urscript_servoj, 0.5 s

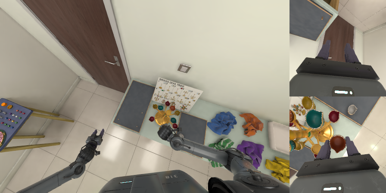R joints -2 38 -64 120 24 -99 -60, 226 -187 248, 7 -30 -95, -97 -23 0, 49. L joints -17 68 -63 110 38 -28 58, 272 361 216, 67 0 -74, 0 100 0, 47. Torso joints 748. Base. Head -6 69. Camera 216 -6 1055, 36 -4 -93, -10 -99 0
servoj([-0.0328, 0.6707, -1.1180, 2.0935, 0.4155, -1.7358, -1.0408]) # right
rq_move(122) # right
servoj([-0.2950, 1.1797, -1.0923, 1.9231, 0.6599, -0.4823, 1.0132]) # left
rq_move(127) # left
set_torso([0.748])
set_base([0.000, 0.000, 0.0000])
set_head([-0.1005, 1.1998])

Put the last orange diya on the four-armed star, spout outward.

servoj([0.0228, 0.6306, -1.0798, 2.0937, 0.2588, -1.7031, -1.3032]) # right
rq_move(149) # right
set_base([0.000, 0.000, 0.0001])
set_head([-0.0976, 1.1996])
